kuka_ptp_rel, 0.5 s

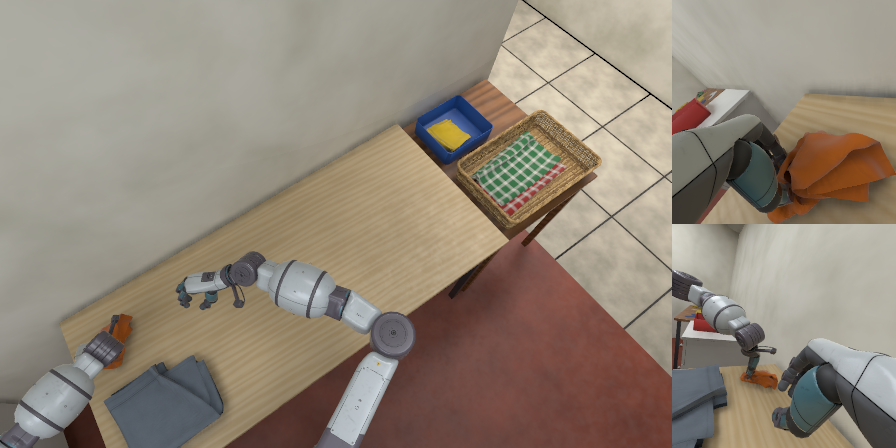R joints 120 69 -89 104 133 -40 -30, 730 -224 225, 0 49 -87, 64 67 38, 27, tips 21 34 153, 29 82 155, 6 82 155. L joints 120 30 -104 91 58 -97 126, 824 149 22, 0 -1 -100, -47 -88 1, 20, tips 21 -35 154, 30 -77 154, 6 -73 155. Torso joints 373. Base. Camera 172 -443 1500, 38 -21 -90, -55 -83 -4

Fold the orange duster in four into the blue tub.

L: GRIP(0.5)
L: SET_thumb({thumb_x 0.1, thumb_y -7.6, thumb_z -0.5})
L: SET_index({index_x 0.0, index_y 7.1, index_z 0.2})
L: SET_middle({middle_x 0.0, middle_y 7.9, middle_z 0.2})
